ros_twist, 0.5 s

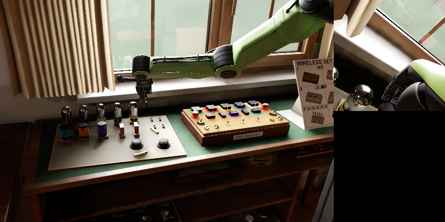R 388 -657 108, -13 -9 -99, -25 -96 12, 18, tips 15 30 124, 24 62 125, 6 64 125, -10 42 56. Base. Camera 652 377 569, -30 -85 -43, -95 32 3

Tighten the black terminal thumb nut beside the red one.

twist: {linear: {x: 0.076, y: 0.208, z: 0.019}, angular: {x: 0.10, y: -0.04, z: 0.59}}
gripper: {position: 0.003}
thumb: {thumb_x: 0.000, thumb_y: 0.000, thumb_z: 0.000}
index: {index_x: 0.000, index_y: 0.000, index_z: 0.000}
middle: {middle_x: 0.000, middle_y: 0.000, middle_z: 0.000}
ring: {ring_x: 0.000, ring_y: 0.000, ring_z: 0.000}
cmd_vel: {linear: {x: 0.000, y: 0.000}, angular: {z: 0.000}}
